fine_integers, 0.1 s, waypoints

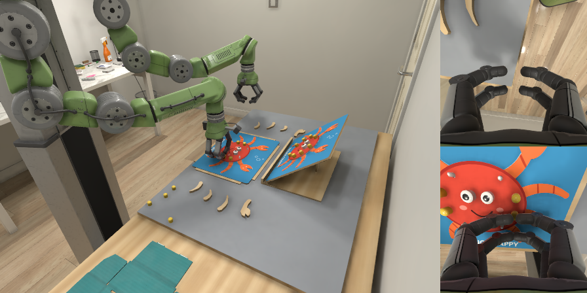R 437 74 25, 3 1 -100, -29 -96 -2, 2, tips 18 -7 127, 18 11 127, -18 6 131, -18 -7 130. L 511 456 76, 1 0 -100, -98 21 -1, 19, tips 18 17 131, 18 -17 131, -18 -17 130, -18 17 130. Base. Camera 606 -741 580, -17 83 -53, 98 16 -6
43652,7362,2505,-30968,4540,-422,247,1828,-742,12657,1842,1105,12663,-1842,579,13054,-1842,-655,13049,51092,45616,7649,-19682,24409,-132,1899,1844,1750,13055,1842,-1749,13070,-1842,-1749,13034,-1842,1719,13032,0,0,0

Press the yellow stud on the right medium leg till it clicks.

43462,7147,778,-31126,4288,-62,0,1826,-291,12742,1842,-59,12553,-1842,-323,12535,-1842,318,12494,51335,45677,7466,-19479,24565,-34,1869,1844,1663,13064,1842,-1710,13035,-1842,-1678,13003,-1842,1641,13022,8,-54,1
